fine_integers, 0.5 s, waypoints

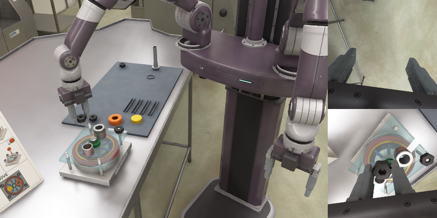R 493 -362 991, -1 0 -100, -95 30 1, 34. L 377 311 993, 0 0 -100, 0 100 0, 94. Base. Camera 1026 430 1630, -64 -52 -56, -61 79 -3
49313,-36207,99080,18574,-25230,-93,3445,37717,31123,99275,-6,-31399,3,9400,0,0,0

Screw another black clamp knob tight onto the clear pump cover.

58539,-34450,97680,20812,-23546,70,2451,37653,31072,99301,-10,-31397,20,9400,-21,-1,0
